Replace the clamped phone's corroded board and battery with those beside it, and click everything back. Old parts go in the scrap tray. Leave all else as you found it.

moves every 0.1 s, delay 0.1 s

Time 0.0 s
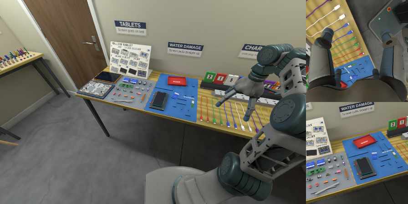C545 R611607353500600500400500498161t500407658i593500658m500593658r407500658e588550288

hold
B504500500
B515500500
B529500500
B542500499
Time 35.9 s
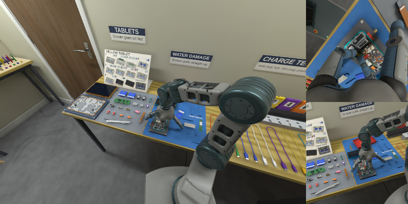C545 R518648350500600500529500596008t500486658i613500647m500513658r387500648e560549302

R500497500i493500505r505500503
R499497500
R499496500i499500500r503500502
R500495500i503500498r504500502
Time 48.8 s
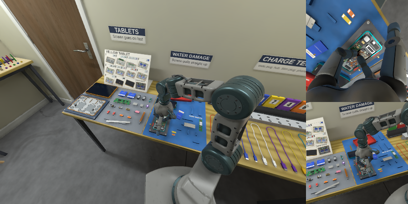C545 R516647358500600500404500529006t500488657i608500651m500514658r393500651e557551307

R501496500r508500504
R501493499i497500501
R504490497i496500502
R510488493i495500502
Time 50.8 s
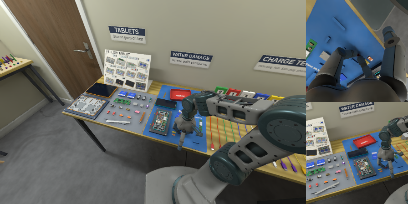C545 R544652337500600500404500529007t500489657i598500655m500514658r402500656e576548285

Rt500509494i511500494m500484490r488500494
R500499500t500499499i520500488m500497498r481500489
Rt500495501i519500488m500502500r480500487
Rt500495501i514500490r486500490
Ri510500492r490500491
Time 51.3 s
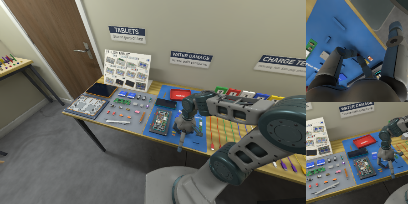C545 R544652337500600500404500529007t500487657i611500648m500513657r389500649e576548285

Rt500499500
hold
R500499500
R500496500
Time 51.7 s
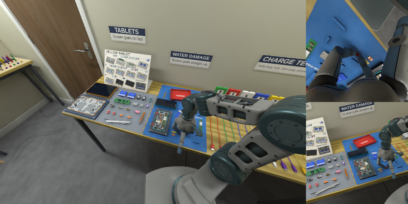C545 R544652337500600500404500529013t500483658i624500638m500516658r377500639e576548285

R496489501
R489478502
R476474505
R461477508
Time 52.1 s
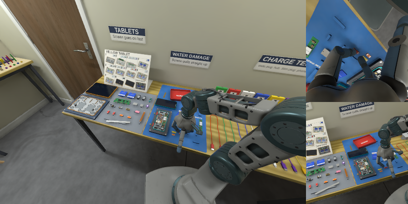C545 R542647337500600500404500529013t500484658i624500638m500516658r376500639e577549283

R451487511
R448497511
R456507509
R470514506
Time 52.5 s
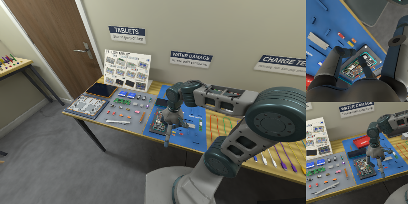C545 R523641341501600500404501530013t500484658i624500638m500516658r376500639e569549293

R484516503
R494513501
R499510500
R501507500
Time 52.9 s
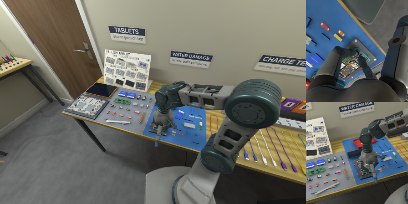C545 R515647343501600500404501529013t500484658i624500638m500516658r376500639e562549300

R501504500
hold
hold
Rt500505500m500495500
hold
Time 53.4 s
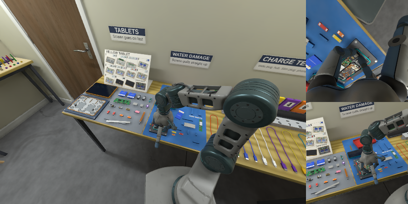C545 R515649343500600500404500529013t500484658i624500638m500516658r376500639e561549300

Rt500505500m500495500
Rt500506500m500494500
Rm500494500
Rt500501499m500498499
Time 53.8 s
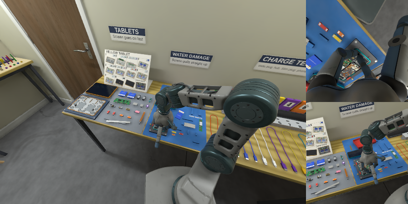C545 R515649343500600500404500529002t500490658i624500638m500511658r376500639e561549300

Rt500504497i499500501m500493496r501500501
Rt500508495i495500504m500488492r504500504
Rt500511494i493500506m500485491r507500506
Ri493500506r507500506
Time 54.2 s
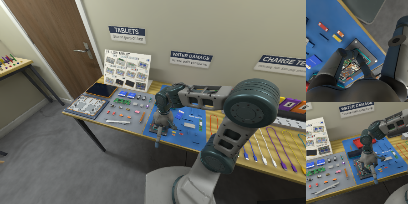C545 R515649343500600500404500529000t500490658i622500640m500509658r378500640e561549300

Ri493500505r507500506
R500499500i493500505r507500505
R500497500i493500505r506500505
R499494500i493500505r505500504
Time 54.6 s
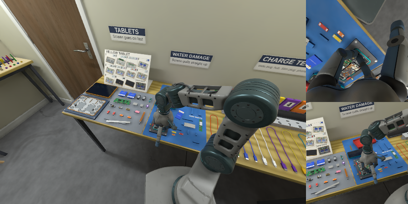C545 R515648343500600500404500529000t500490658i613500647m500509658r387500647e561549300

R501490501i493500505r506500504
R506486504i493500504r502500502
R512484508i494500503
R523487515
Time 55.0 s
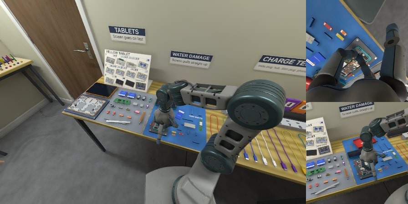C545 R516644344500600500404500529000t500490658i605500652m500509658r392500651e563549299

R534492521i495500502
R540501525i495500503
R538510524
R528519518
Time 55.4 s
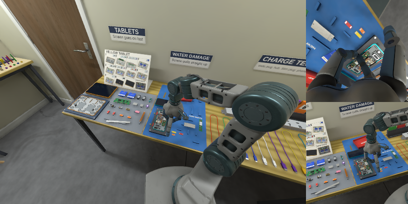C545 R531642353500600500404500529000t500490658i599500655m500509658r391500650e567549297

R518523511
R508519505
R502513502
R500508500
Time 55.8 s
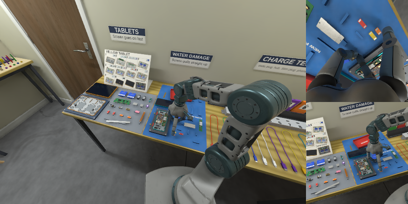C545 R537650357500600500404500529000t500490658i598500656m500509658r391500650e566550301

R500505499
R500503500
hold
hold
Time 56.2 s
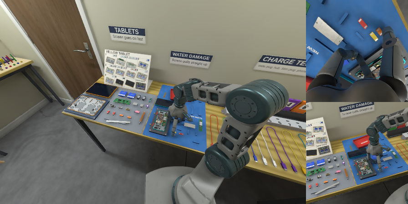C545 R537652357500600500404500529000t500490658i598500656m500509658r391500650e566550302

Rt500510494i501500499m500485491r499500499
R500500500t500506496i508500496m500490494r496500497
R500499500t500499498i518500489m500499497r494500496
Rt500495500i518500489m500506500r488500490
Rt500494500i514500490m500507500
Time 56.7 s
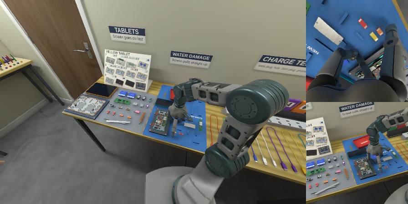C545 R537652357500600500404500529002t500489656i609500650m500510657r387500648e566550302

Rt500495501i510500492r491500492
Ri507500494
Ri506500495m500501500r497500497
hold
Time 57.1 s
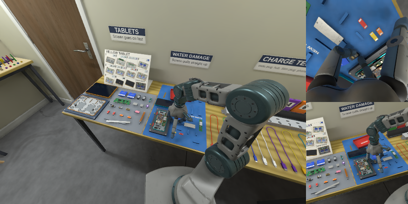C545 R537652357500600500404500529013t500484657i621500641m500516657r377500639e566550302

R500498500
R499494501
R497484504
R493476509
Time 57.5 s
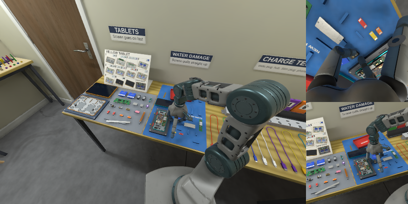C545 R537650358500600500404500529014t500484657i624500639m500516657r376500638e566550302

R486477519
R480483527
R478493531e484508527
R479501529
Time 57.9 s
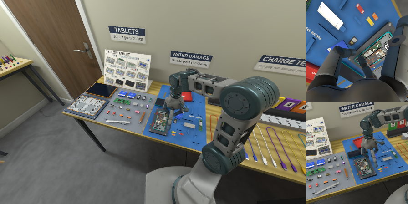C545 R531641367500600500404500529014t500484657i624500639m500516657r376500638e563550305

R485509521
R489513514
R495513507
R499510502
